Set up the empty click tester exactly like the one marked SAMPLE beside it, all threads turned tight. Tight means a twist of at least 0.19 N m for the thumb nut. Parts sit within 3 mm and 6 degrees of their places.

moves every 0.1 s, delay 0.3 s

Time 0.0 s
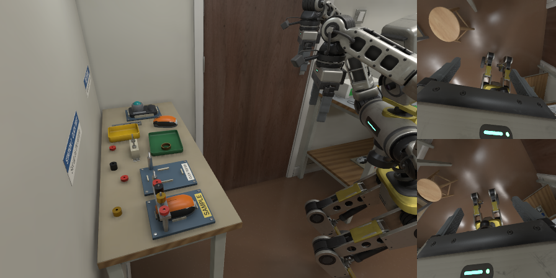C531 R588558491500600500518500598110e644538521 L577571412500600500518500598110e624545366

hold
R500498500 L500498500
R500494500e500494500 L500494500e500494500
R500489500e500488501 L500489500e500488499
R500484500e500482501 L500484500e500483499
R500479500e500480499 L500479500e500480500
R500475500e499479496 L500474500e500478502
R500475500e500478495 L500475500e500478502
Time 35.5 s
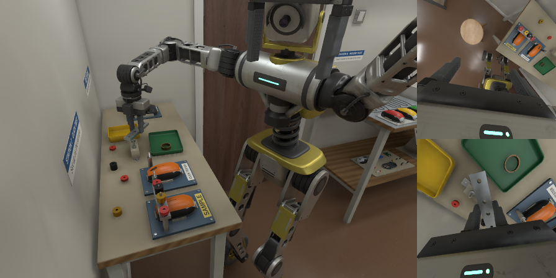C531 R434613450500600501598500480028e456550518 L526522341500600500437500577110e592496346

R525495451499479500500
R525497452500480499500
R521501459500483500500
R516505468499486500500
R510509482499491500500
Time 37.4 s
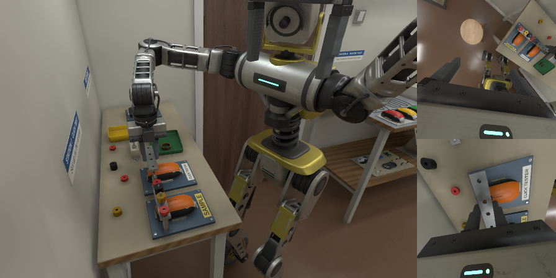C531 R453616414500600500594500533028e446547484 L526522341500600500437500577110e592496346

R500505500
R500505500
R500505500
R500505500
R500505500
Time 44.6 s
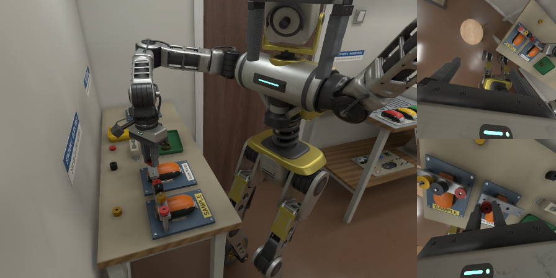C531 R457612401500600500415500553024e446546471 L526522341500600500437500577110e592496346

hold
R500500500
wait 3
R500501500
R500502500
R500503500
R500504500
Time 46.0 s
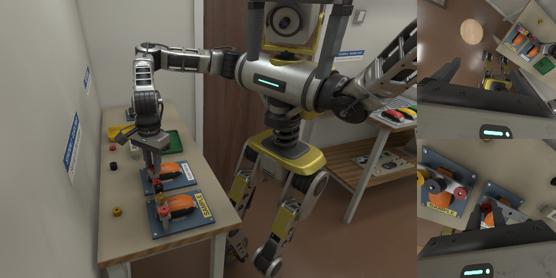C531 R457617401500600500414500551024e446548470 L526522341500600500437500577110e592497346

R500501500
hold
hold
R500501500500509500490
R500501500499520500500
R500501500499537500500
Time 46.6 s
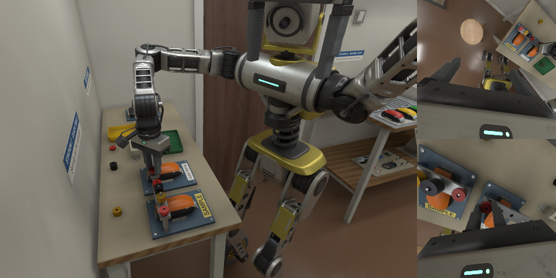C531 R457618401500600500414500551024e446549470 L526522341500600500437500577110e592497346

R500501500500551499500
R500501500500558499500
R500501500500560500500e500497500
R500501500500560500500
R500501500500559499500
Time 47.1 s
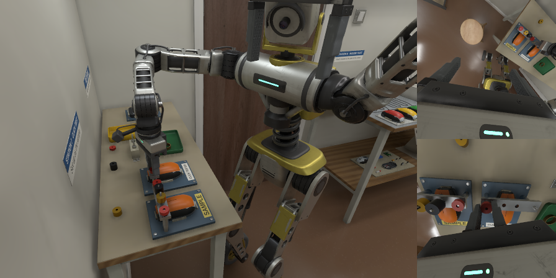C531 R457618401500600500459500591024e446549471 L526522341500600500437500577110e592497346

R500501501500559499500
R500501501500560499500e500498501
R500501501500560500500
R500501501501559500500
R500501501501559499500e501496498
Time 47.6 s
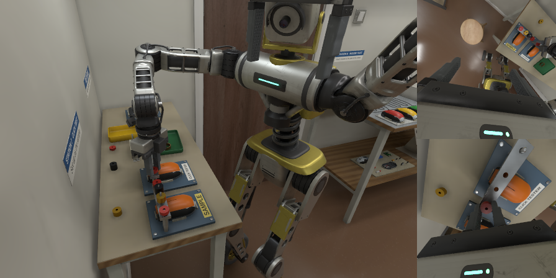C531 R457618401500600500564500577024e446548471 L526522341500600500437500577110e592496346

R500501501500560499500
R500501501500560499500
R500501501500560499500
R500501501501559499500
R500501501501559499500
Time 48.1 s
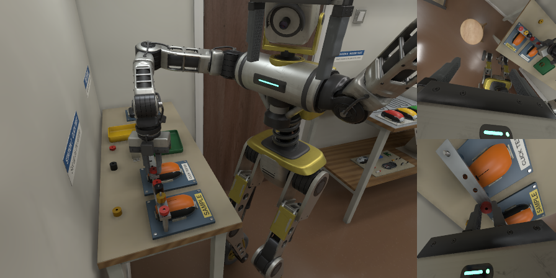C531 R457618401500600499597500476024e446546470 L526522341500600500437500577110e592497346

R501501501500560499500e500497500
R501501501500560499500
R501501501500559499500
R501501500500559499500
R501501500500560499500e501495498
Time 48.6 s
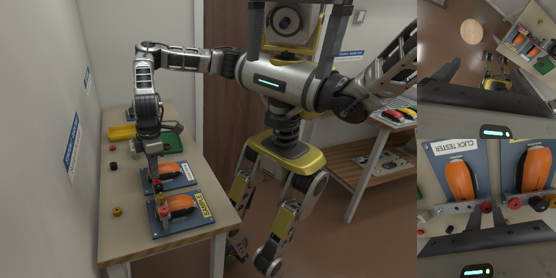C531 R457618401500600500522500402024e446545470 L526522341500600500437500577110e592496346

R501501500500558499500
R501501500500547499500
R500501500500534499500
R500500500500519499500
hold
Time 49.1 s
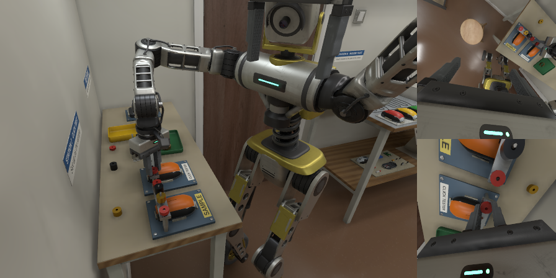C531 R457618401499600500424500435023e447544469 L526522341500600500437500577110e592496346

hold
R500500500500491500511
R500500500500480500500
R501500500500463499500
R500500500500448499500
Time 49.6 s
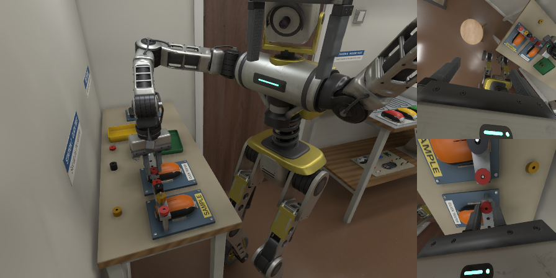C531 R457618401500600500412500453023e447544469 L526522341500600500437500577110e592496346

R500500500499442500500
R500500500499441500500e500500501
R500500500500440500500
R500500500500440501500
R500500500499441501500
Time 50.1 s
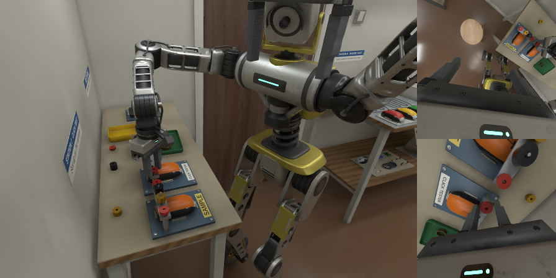C531 R457618401500600500475500403034e446546470 L526522341500600500437500577110e592496346

R500500500499441500500
R500500500500440500500e500499500
R500500500500440500500
R500500499500441500500
R500500500500441500500
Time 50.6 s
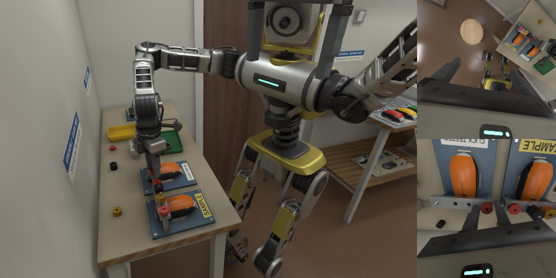C531 R457619401500600500576499435034e446547470 L526522341500600500437500577110e592496346

R500500500499441500500
R500501500499441500500e500500501
R500500500500440500500
R500499500500440501500
R500500500499441500500
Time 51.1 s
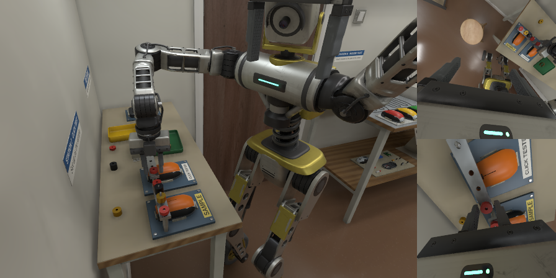C531 R457619401501600500592500539034e446548471 L526522341500600500437500577110e592496346

R500501500500441500500
R500500500500440500500e500499500
R500500500500440500500
R500500500499441500500
R500500500499441500500
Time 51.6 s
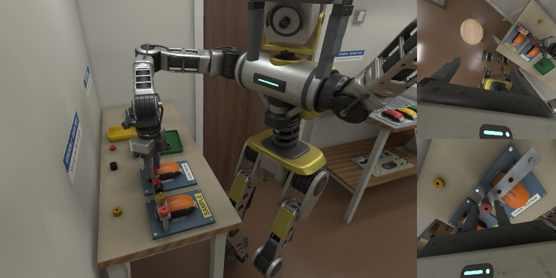C531 R457619401500600500505500600034e446549471 L526522341500600500437500577110e592496346

R500500500500440501500
R500500500500444501500e500499500
R500500500500465500500
hold
hold
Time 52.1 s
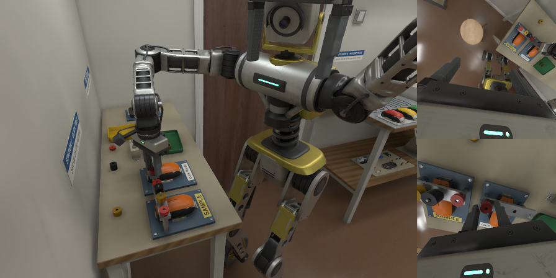C531 R457619401500600500413500549034e446549471 L526522341500600500437500577110e592496346

R500500500500500500500
hold
R500500500500502500476
R500500500500509500500
R500500500500519500500
R500500500500536500500
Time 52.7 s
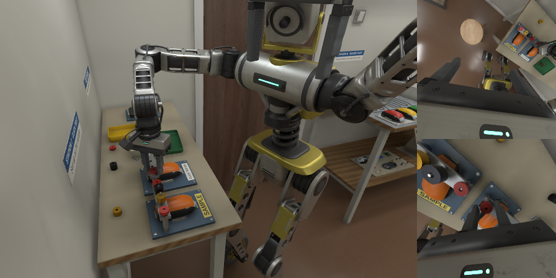C531 R457619401500600500405500531030e446549471 L526522341500600500437500577110e592496346

R500500500500551500500
R500500500500558500500e500497500
R500500500500560499500
R500500500500560499500
R500500500501559499500e501496498
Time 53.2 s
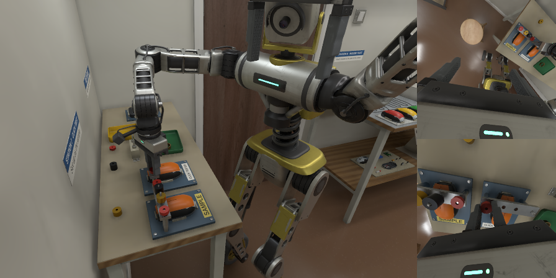C531 R457619401500600499450500586024e446549471 L526522341500600500437500577110e592496346

R500500500501559499500
R500500501500560500500
R500500501500560500500
R500500501501560499500
R500500501501559499500
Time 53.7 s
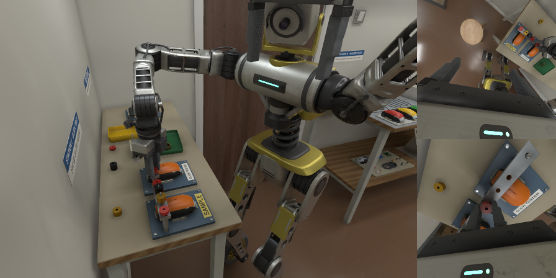C531 R457619401500600499555501583024e446548471 L526522341500600500437500577110e592497347

R500500501501559499500e500497500
R500500501501560499500
R500500501500560499500
R500500501500560499500
R501500501500559499500e501496498
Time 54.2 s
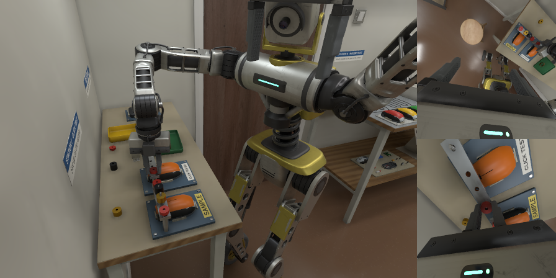C531 R457619401500600500599500487024e446547470 L526522341500600500437500577110e592496346

R501500501500559499500
R501500501500560499500
R501500501500560499500
R501500501500559499500
R501500501500559499500e500497500
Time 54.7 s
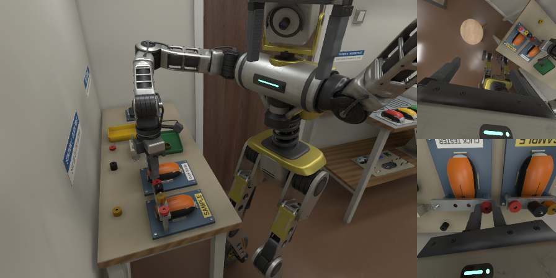C531 R457619401499600500532500405023e446546470 L526522341500600500437500577110e592497347

R501500500500560499500
R501499500500560499500
R501499500500555499500e501495499
R501499500500535499500
hold
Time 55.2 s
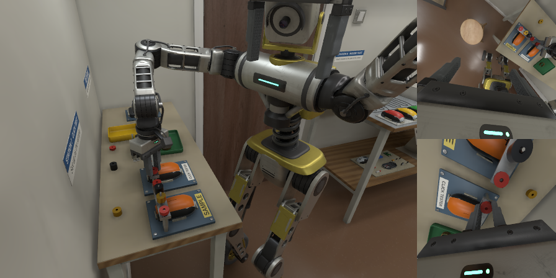C531 R457619401499600500438500422023e446545470 L526522341500600500437500577110e592496346

hold
hold
hold
R501499500500491499511
R501499500500480499500
R500500500500464500500
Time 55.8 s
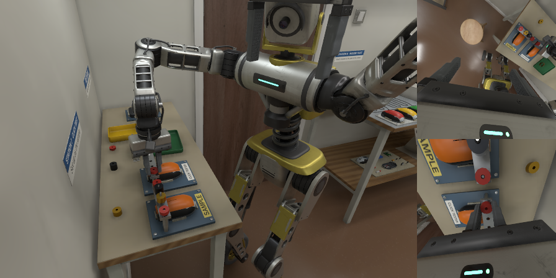C531 R457619401499600500411500454023e447544469 L526522341500600500437500577110e592496346

R499501500499449500500
R499501500500442500500
R500500501500441500500
R501500500500440500500e500499500
R500500500500440500500
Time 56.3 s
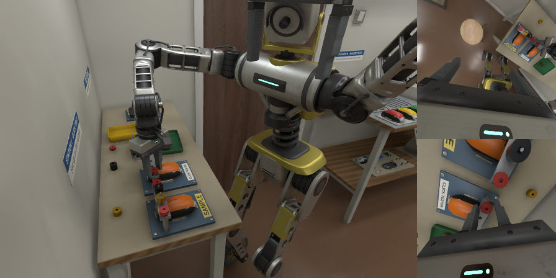C531 R457619401500600500465500406034e446546470 L526522341500600500437500577110e592496346

R500500500499441500500
R500500500499441500500
R500500500500440501500
R500500500500440501500
R500500500500441500500e500500500
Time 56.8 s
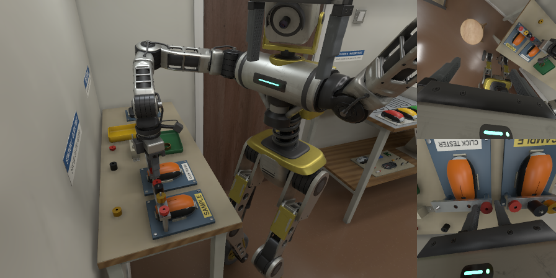C531 R457619401501600500568499427034e446547470 L526522341500600500437500577110e592496346

R500500500500441500500
R500500500499440500500
R500500500500440500500
R500500500500441500500e500500500
R500500499500441500500
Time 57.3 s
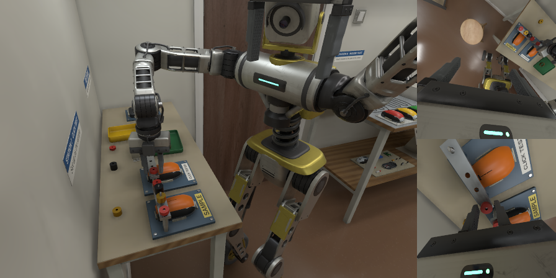C531 R457619401500600500596500529034e446548471 L526522341500600500437500577110e592496346

R500500500500441500500
R500500500499440500500
R500500500499440500500e500499501
R500500500500441500500
R500500500500441501500
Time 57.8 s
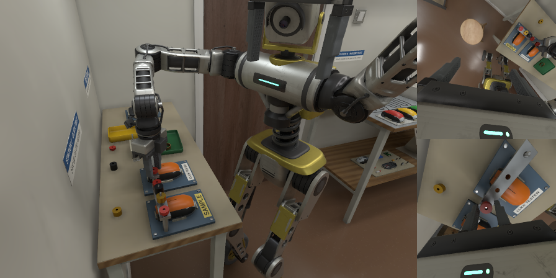C531 R457619401500600500516500599034e446549471 L526522341500600500437500577110e592496346

R500500500500440501500
R500500501500440500500
R500500500500445500500
R500500500500466500500
R500500500500487500500
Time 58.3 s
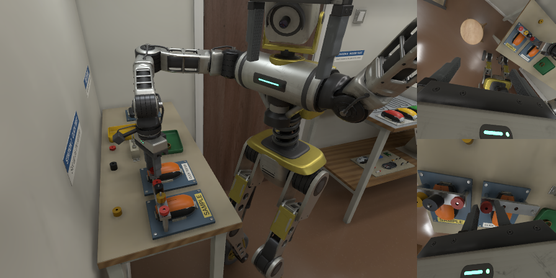C531 R458619401500600500418500558034e446550471 L526522341500600500437500577110e592496346

hold
hold
R500500500500509500476e500497501
R500500500500521500500
R500499500500537500500
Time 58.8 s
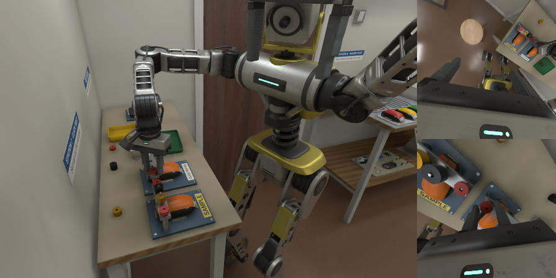C531 R457619401500600500405500530034e446550471 L526522341500600500437500577110e592496346

R500499500500551500500
R500499500500558500500e500497500
R500499500500560500500
R500499500500560499500
R499499500500557499500e500498501
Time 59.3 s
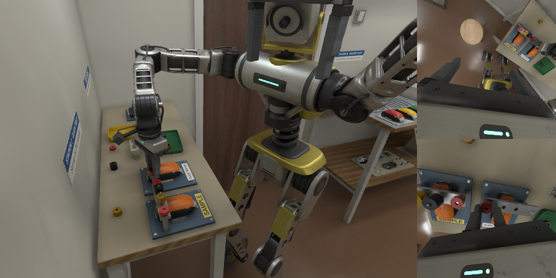C531 R458619401500600500450500586024e446549471 L526522341500600500437500577110e592496346

R499499500500543500500
R499499501501528500500
R500499501501521500500
R500499501500520500500
R500499501500519500500
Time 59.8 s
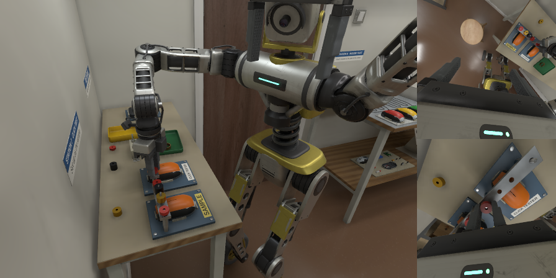C531 R458619401501600499534500594024e446549471 L526522341500600500437500577110e592496346

R500499501501522500500
R500499501501536500500e501495498
R500499501501551500500
R500499501501558500500
R500499501501559500500
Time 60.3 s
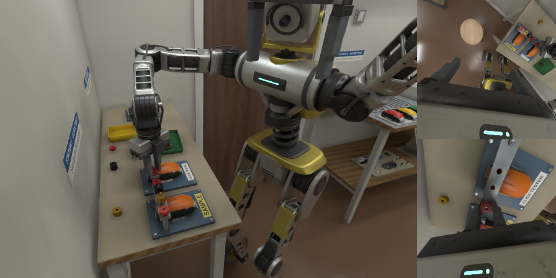C531 R457619401500600499573500568024e446548470 L526522341500600500437500577110e592496346

R500499501500559499500
R500499501500559499500e500497501
R500499501501560499500
R501499501501557499500
R501499501500543500500
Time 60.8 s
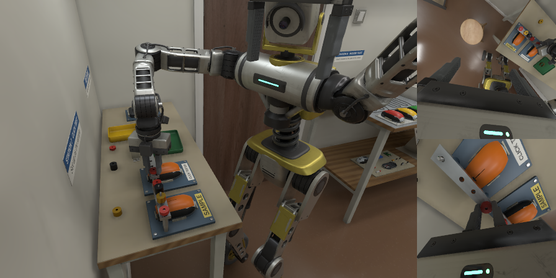C531 R457619401500600499594500466024e446547470 L526522341500600500437500577110e592496346

R501499501500528500500
R501499501500521499500e501495498
R501499501500520499500
R501499501500520500500
R501499501500522500500
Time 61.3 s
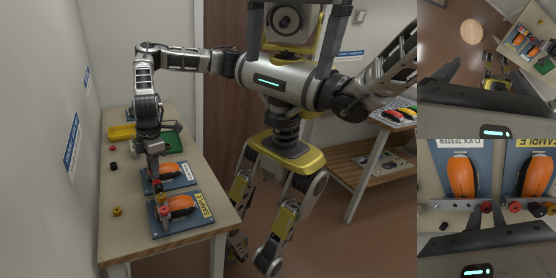C531 R457619401500600499547499412024e446546470 L526522341500600500437500577110e592496346

R501499501501535500500
R501499501501548499500
R501499501500542499500
R501499500500528499500
R501499500501521500500
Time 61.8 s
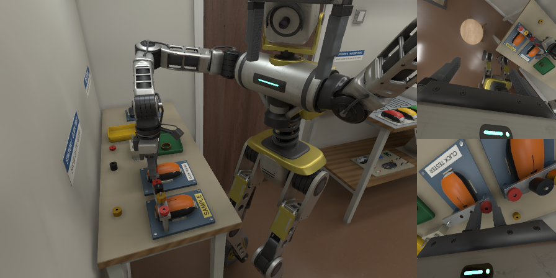C531 R457619401500600499490499401024e446546470 L526522341500600500437500577110e592496346

R501499500500520500500
R501499500500519499500
R501499500500522499500
R501499500500536499500e501495498
R501499500500547499500
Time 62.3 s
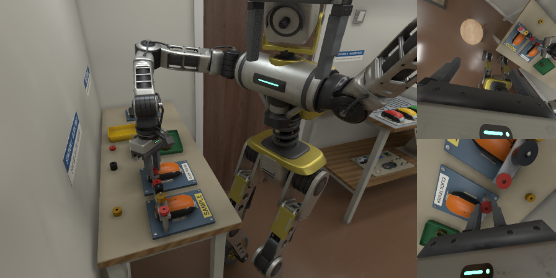C531 R457619401500600500448499415024e446545470 L526522341500600500437500577110e592496346

R501499500500533499500
R501499500500512499500
hold
hold
R501499500500491499511
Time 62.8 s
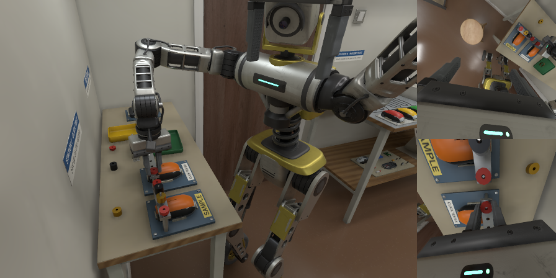C531 R457619401500600499411499454024e447544470 L526522341500600500437500577110e592496346

R501499500500480499500
R500499500500464500500
R499500500500449500500
R499501501500442500500
R500500500500441500500e500500499
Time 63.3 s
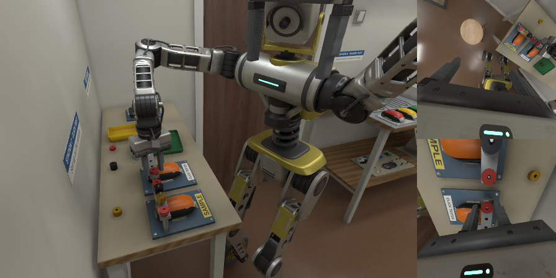C531 R458618401500600499429500430035e447545470 L526522341500600500437500577110e592496346

R500500500500440500500
R500500500499440501500
R500501500499441500500
R500500500500441500500
R500500500500440501500
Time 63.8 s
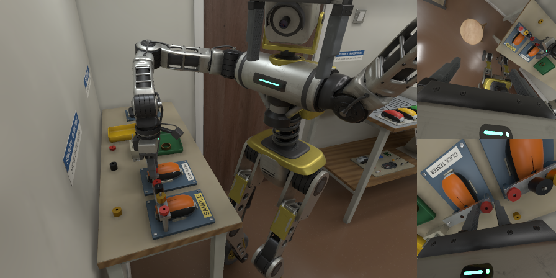C531 R457619401500600500531500405035e446546470 L526522341500600500437500577110e592496346

R500500500499440501500e500500500
R500500500500441500500
R500500500500441500500
R501500500500440500500
R500500500500440500500e500499501
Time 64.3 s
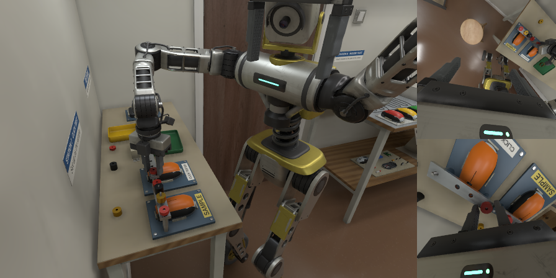C531 R457619401500600500599500485035e446547470 L526522341500600500437500577110e592496346

R500500500499441500500
R500499500499441500500
R500500500500440500500
R500500500500440501500
R500500500500441501500e500499500
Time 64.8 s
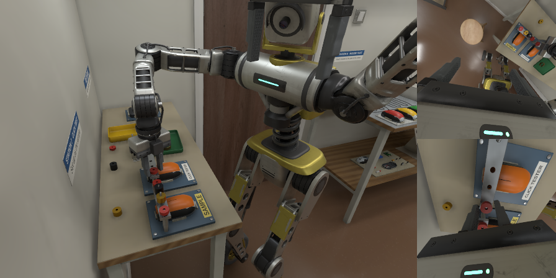C531 R458619401500600499557500582035e446548471 L526522341500600500437500577110e592496346

R500500500500441500500
R500500500500441500500
R500500500500440500500
R500500500500440500500e500499500
R500500500500445500500
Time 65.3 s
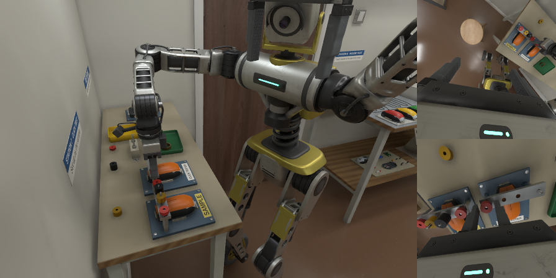C531 R458618401500600500452500588035e446549471 L526522341500600500437500577110e592496346

R500500500499465500500
hold
R500500500500498500500
hold
R500500500500502500476
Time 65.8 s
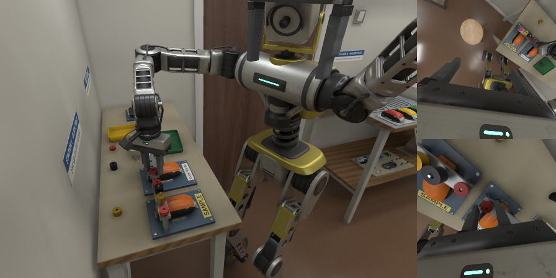C531 R457619401501600499405501530035e446549471 L526522341500600500437500577110e592496346

R499500500500509500500
R500500500500519500500
R500500500500537500500
R500500500500552500500
R500500500501558500500e500497500
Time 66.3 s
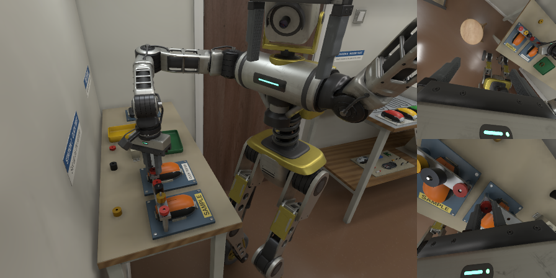C531 R457619401500600500410500543024e446549471 L526522341500600500437500577110e592496346

R500500500501559500500
R500500500501559499500
R499500500500559499500e501497498
R499500500501560500500
R499500501501560500500
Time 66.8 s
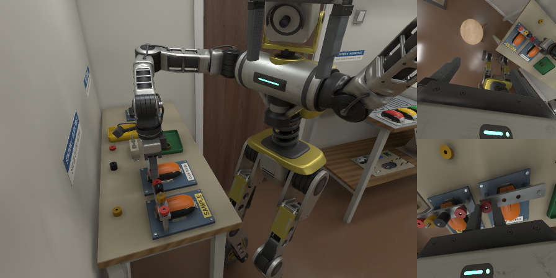C531 R458619401500600500492501600024e446549471 L526522341500600500437500577110e592496346

R500500501501560500500
R500500501501560500500
R500500501500559499500
R500500501500559499500e500496500
R500499501501560499500
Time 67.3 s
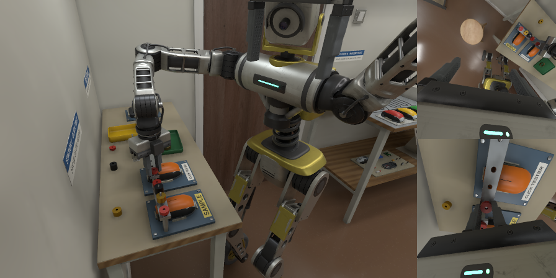C531 R457619400500600499586500551024e446548470 L526522341500600500437500577110e592497347

R500499501501560499500
R500499501501559499500
R501499501500559499500
R501499501500560499500e501494499
R501499501500560499500
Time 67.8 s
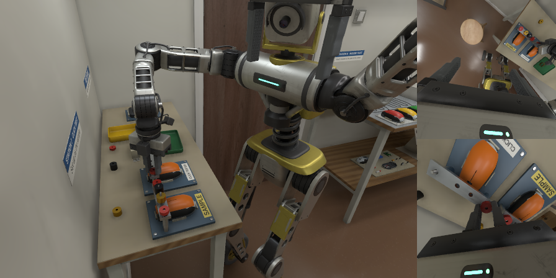C531 R457619400500600500584500446024e446547470 L526522341500600500437500577110e592496346

R501499501500559499500
R501499501500559499500
R501499501500560499500
R501499500501560499500
R501499500501559499500
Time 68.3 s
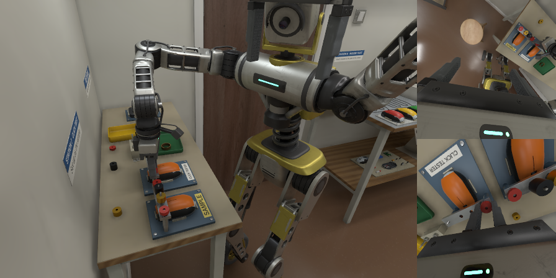C531 R457619401500600499489499401024e446546470 L526522341500600500437500577110e592496346

R501499500500555499500e501494498
R501499500500535499500
hold
R501499500500502499500
hold
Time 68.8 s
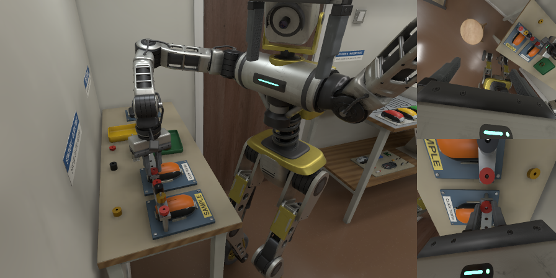C531 R457619401500600500412500453024e447544470 L526522341500600500437500577110e592496346

hold
R501499500500491499511
R501499500500480500500
R500500500500463500500
R499500500500449500500
R499500500500442500500
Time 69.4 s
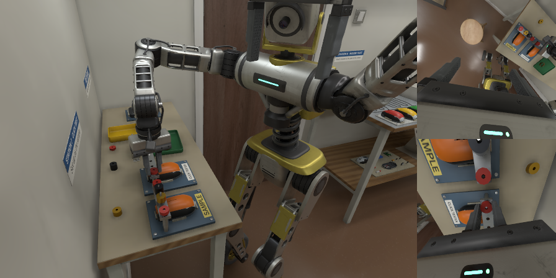C531 R458618401500600500416500446035e447544470 L526522341500600500437500577110e592496346

R500500500500441500500
R500500500500441500500e500501500
R500501501500440500500
R500500500500440500500
R500500500499441500500
